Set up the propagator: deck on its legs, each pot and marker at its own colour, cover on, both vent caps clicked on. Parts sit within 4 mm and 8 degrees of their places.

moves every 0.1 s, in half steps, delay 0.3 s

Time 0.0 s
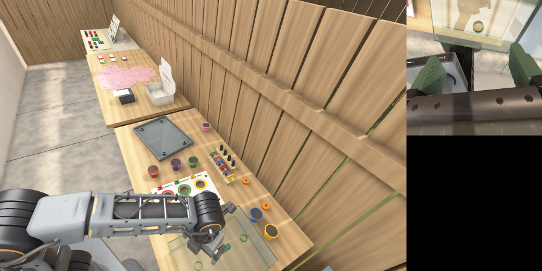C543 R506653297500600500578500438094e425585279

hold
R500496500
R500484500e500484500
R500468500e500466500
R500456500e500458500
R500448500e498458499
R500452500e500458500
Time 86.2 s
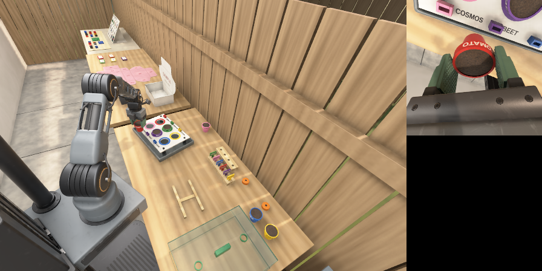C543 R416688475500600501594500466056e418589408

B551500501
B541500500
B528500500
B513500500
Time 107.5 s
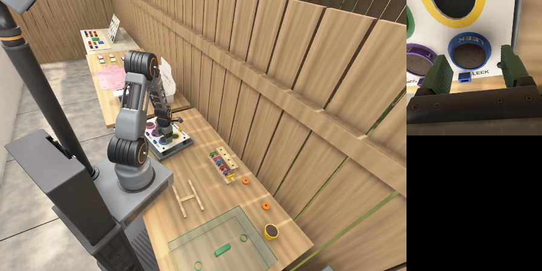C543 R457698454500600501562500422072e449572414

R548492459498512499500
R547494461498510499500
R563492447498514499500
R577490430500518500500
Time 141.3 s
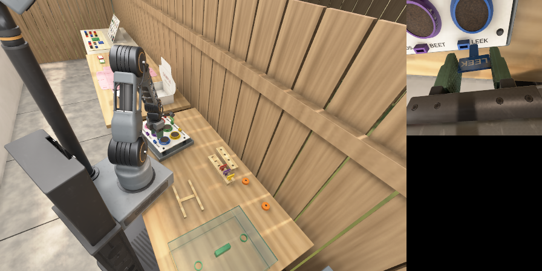C543 R440690453501600500568500426044e438567409

hold
R500500500500502500500
hold
hold
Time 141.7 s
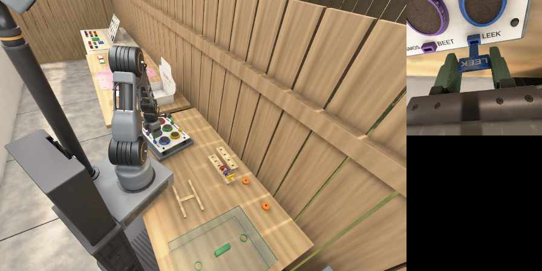C543 R438691453500600500565500424044e437568410

R502502501
R502506501
R500510500
R500510500
R500510500
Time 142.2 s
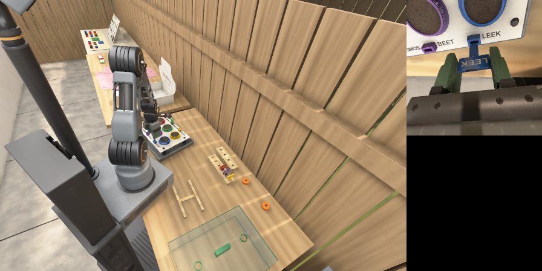C543 R438691454500600500565500424044e437569411

R500512500
R500512500
R500510500
R500510500
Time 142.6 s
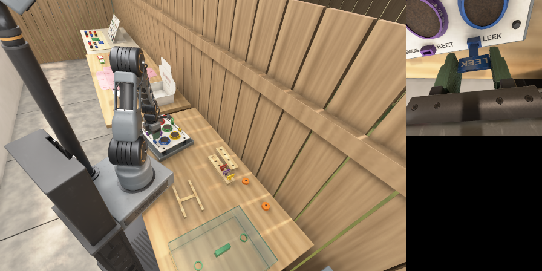C543 R438694454500600500565500424044e437570413

R501510498
R501506498
R500502500
hold
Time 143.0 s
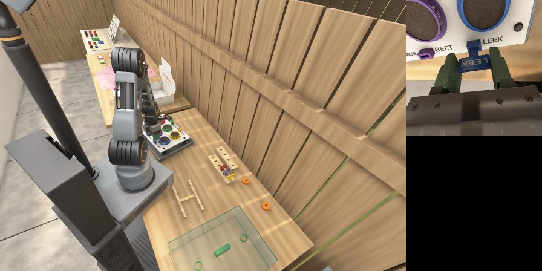C543 R438696454500600500565500424044e438571415

hold
R500500500500500500514
hold
hold
hold
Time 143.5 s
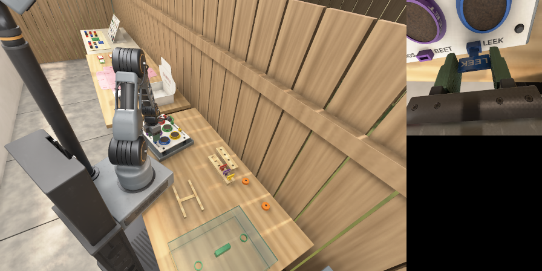C543 R438697454500600500565500424044e438571415

R501496498
R501476498500498500500
R507454497500496500500
R532448486500488500500
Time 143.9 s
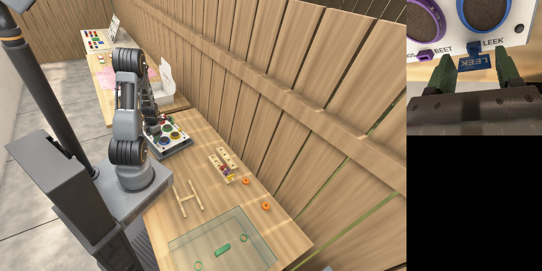C543 R438697454500600500565500424058e438571415

R559454475500478500500
R586474466500466500500
R605492458500458500500
R614506454498456499500
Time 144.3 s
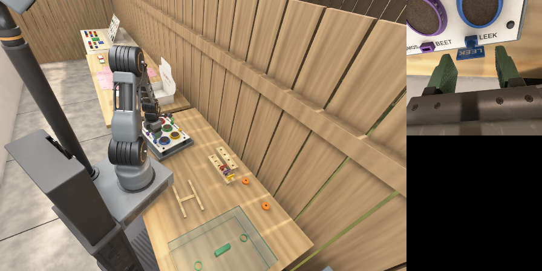C543 R443688452500600501570500428058e440565405

R615516453498454499500
R613522452498454499500
R614524454499456497500
R614524454499456497500
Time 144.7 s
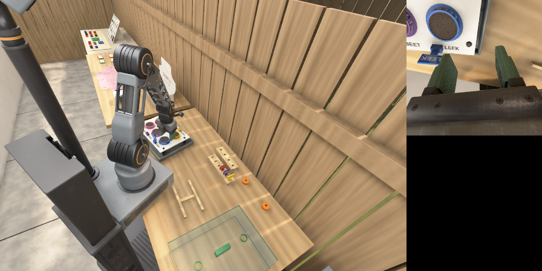C543 R466686443500600501588501453058e451565401

R612524453500454500500
R612524453500454500500
R615526453499454497500
R615526453499456497500
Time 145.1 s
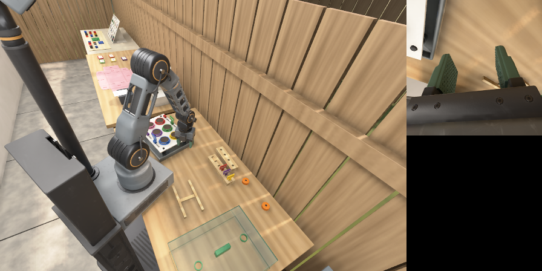C543 R491691433500600500599500485058e465569400

R614524454499456497500
R611524455499456497500
R603524457498458499500
R582520465498468499500
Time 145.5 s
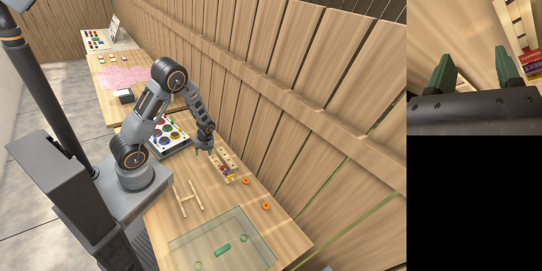C543 R516696423500600501598500519058e480576397

R558514477500478500500
R531506488501488498500
hold
hold
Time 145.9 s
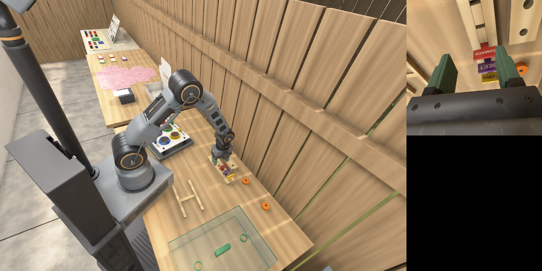C543 R536700415500600500589500545058e490583394

hold
hold
hold
R500518500
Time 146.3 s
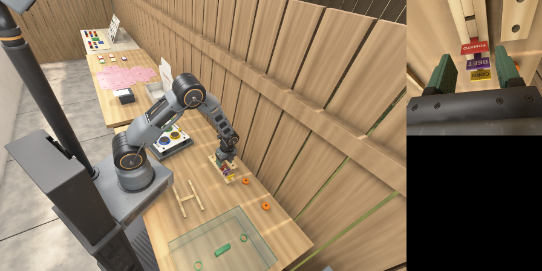C543 R538701414500600501588499548058e491584394

R502536501
R502542501
R500536500
R498522499
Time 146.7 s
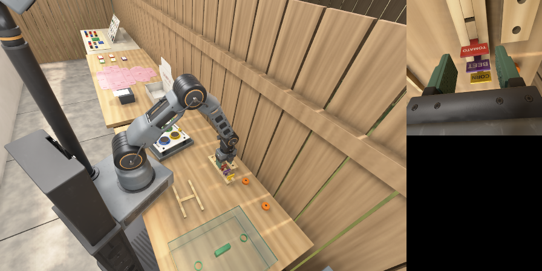C543 R538705414500600501588499548058e492586394

hold
hold
hold
R500500500500498500482
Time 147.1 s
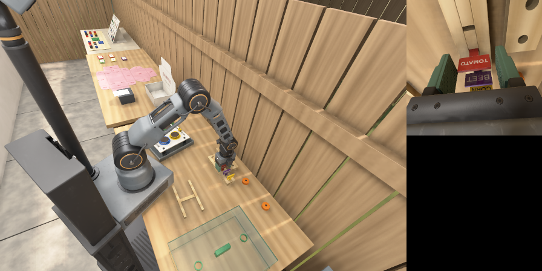C543 R538710414500600501588499548058e495589396

hold
hold
hold
hold
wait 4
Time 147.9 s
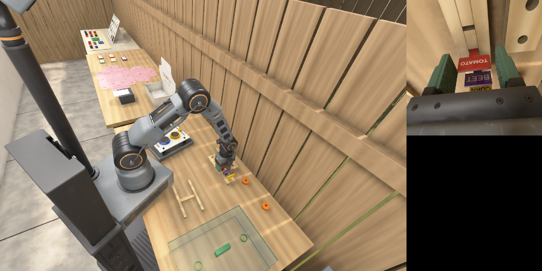C543 R538710414500600501588499548058e495589395

hold
hold
R500500500500500500495
R500486500
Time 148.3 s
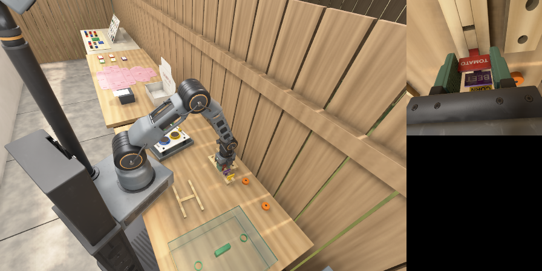C543 R538710414500600501588499548044e495589395

R499464502
R487448513500506500500
R467442536499514502500
R448444560499522502500
R432454578500530500500
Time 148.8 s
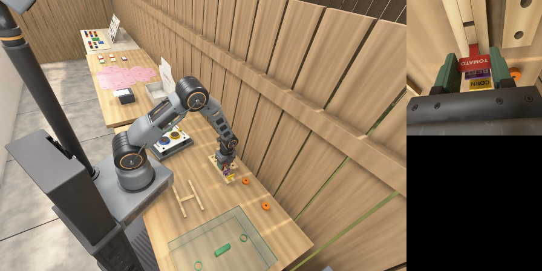C543 R537703416501600501588499547044e491585395

R421462588500534500500
R419468591500534500500
R419472591502534501500
R416474592501534503500
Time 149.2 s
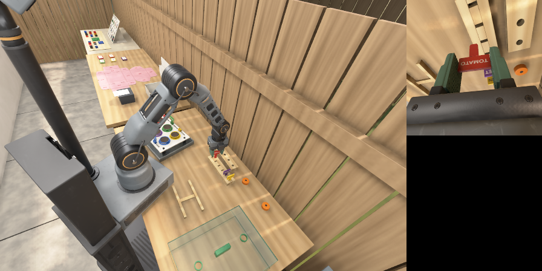C543 R523692431501600500596499527044e479577400

R418474593501536503500
R418474593502536501500
R418474593502536501500
R418474593500534500500
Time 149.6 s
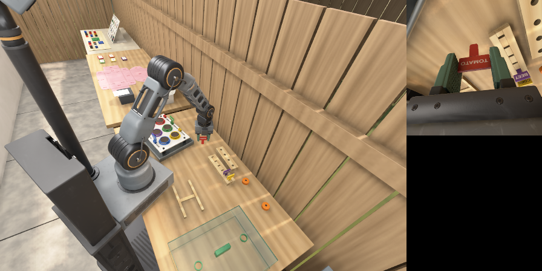C543 R504686451500600500600500501044e467574407

R418476593500534500500
R418474593502536501500
R420474594502536501500
R420474594502534501500
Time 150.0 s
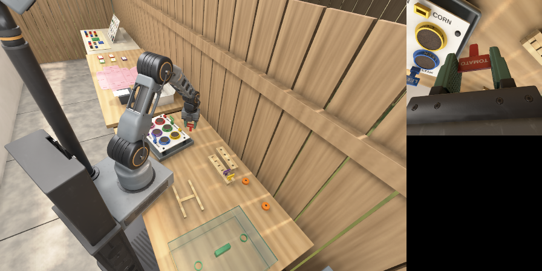C543 R486680471501600500597499475044e458574414

R417478595502534501500
R417482595502536501500
R417494595500536500500
R418510593499536502500
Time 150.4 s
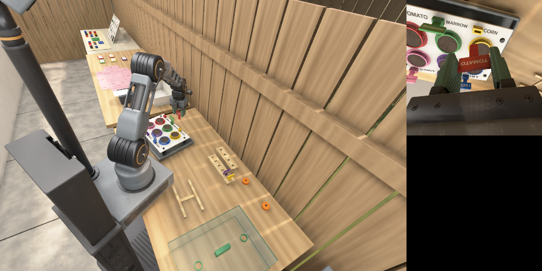C543 R467675491500600500587500450044e450578422

R427534582502532501500
R442562565502524501500
R461574545502516501500
R483570525502508501500
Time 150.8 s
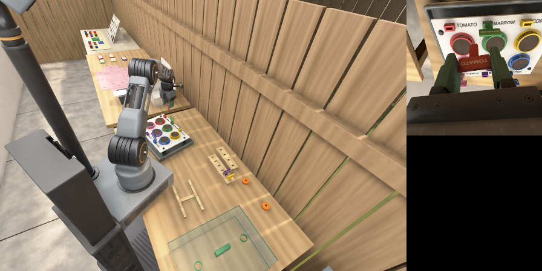C543 R449677510500600500571500429044e442590434

R498548508
R502520501
hold
hold
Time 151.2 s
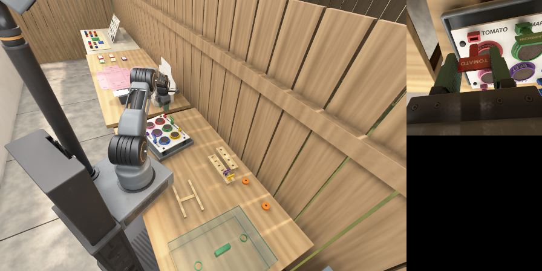C543 R444690516500600500565500424044e440601441

R501504498
R501508498
R500510500
R500510500
R500510500
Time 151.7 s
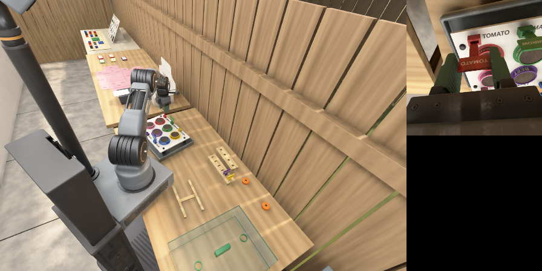C543 R444691516500600500565501424044e440602441

R500512500
R500512500
R500512500
R500510500
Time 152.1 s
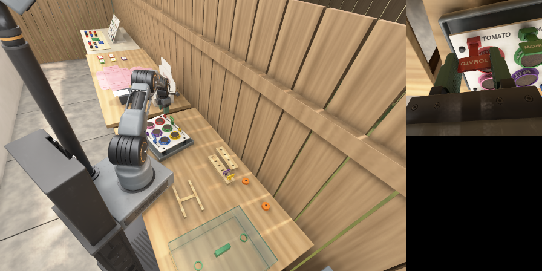C543 R444694516500600500565500424044e440603442

R500510500
hold
hold
hold
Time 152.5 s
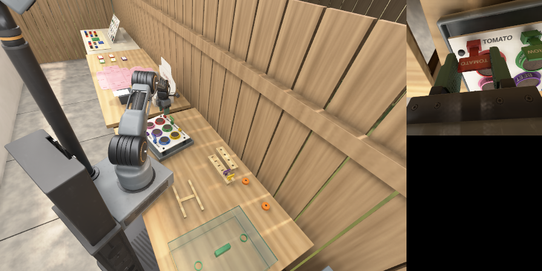C543 R444696516500600500565500424044e440605442

R500500500500502500514
hold
R500500500500500500500
hold
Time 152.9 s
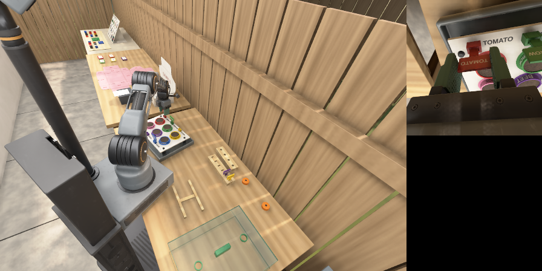C543 R444697516500600500565500424044e440605443

hold
hold
R501484498
R504456498
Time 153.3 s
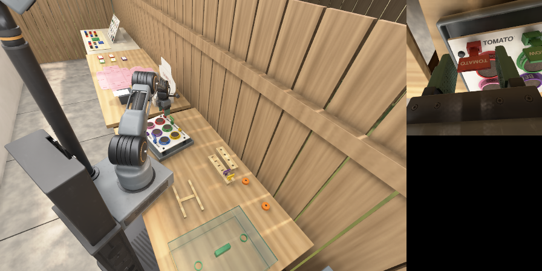C543 R444697516500600500565500424058e440605443

R515434483500494500500
R536428459500484500500
R559442433500476500500
R576468413500470500500
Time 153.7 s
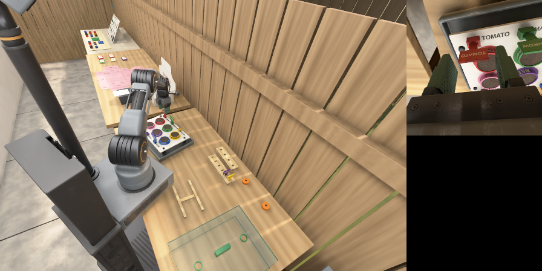C543 R445688515500600500566500425058e441599440

R585492402498466499500
R587508398498464499500
R587518398500464500500
R587522398500464500500
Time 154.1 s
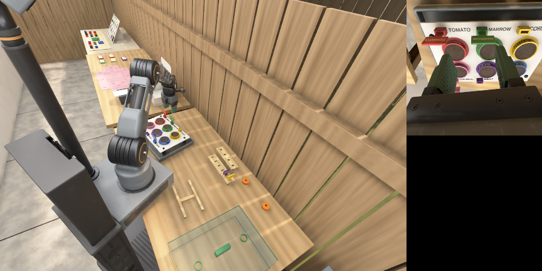C543 R461680497500600501581501441058e448583428

R587522398498464499500
R589524399498464499500
R588524401498464499500
R588524401498464499500
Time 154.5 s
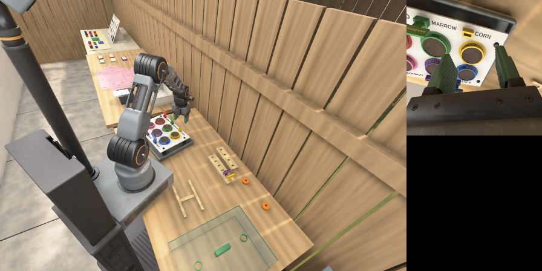C543 R480685475500600501594501465058e457577418

R587524398498464499500
R587524398500466500500
R589524399500466500500
R589524399498464499500
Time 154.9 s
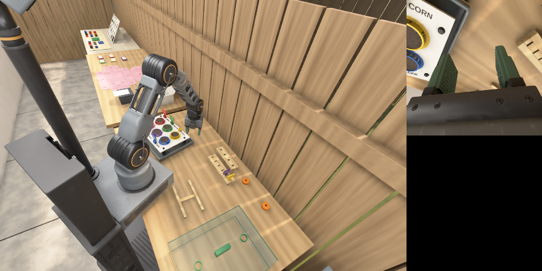C543 R500690454500600500600500492058e467575410

R589524399498464499500
R589526399499464497500
R589524399499464497500
R588524401498466499500
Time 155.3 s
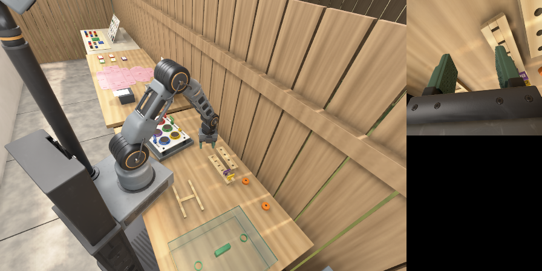C543 R519695432499600500598501518058e479577401

R578522414498470499500
R558516435500476500500
R535510461500486500500
R516506484498494499500
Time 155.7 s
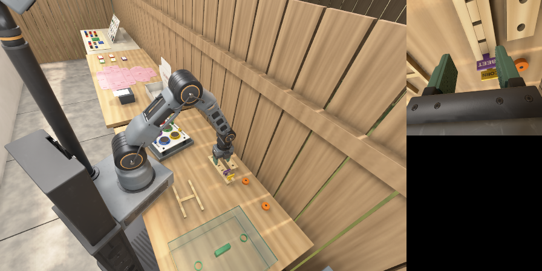C543 R538700412500600500591500542058e490582392

hold
hold
hold
R500518500
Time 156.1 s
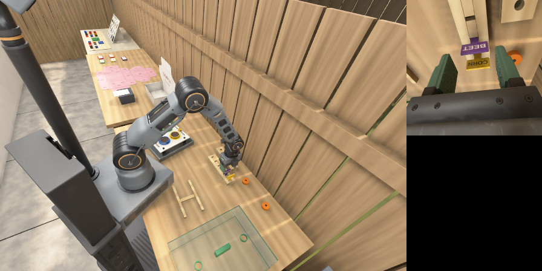C543 R542701407500600500588500548058e493585390

R500534500
R502540501
R500536500
R500522500
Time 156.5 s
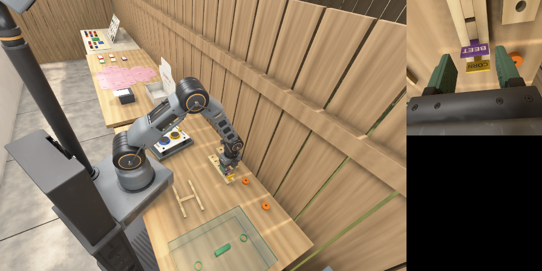C543 R542705407500600500588500548058e495587390

R500506500
hold
hold
R500500500500500500482
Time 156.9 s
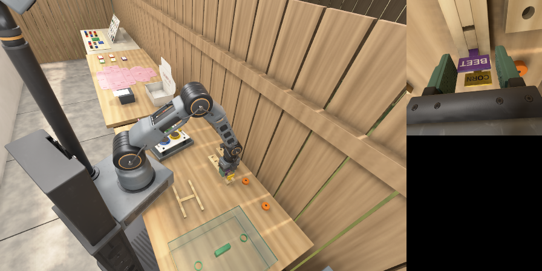C543 R542710407500600500588500548058e497590391

hold
hold
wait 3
R500496500
R500476500500502500495
